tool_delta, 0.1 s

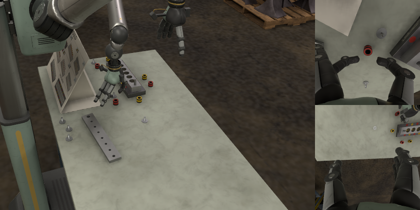R 89 591 1172, 0 100 0, -41 0 91, 126, tips 0 -75 145, 23 74 147, 0 74 147, -23 74 147. L -147 956 1327, 1 100 0, 66 0 75, 36, tips 0 28 129, 23 -101 131, 0 -26 131, -23 -102 129. Base. Camera 1008, 3 60 80, 100 -6 0

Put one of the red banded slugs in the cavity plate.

R500500500500500500500 L500500512500500500501t500499499i500498498m500500500r500500500 B500500500
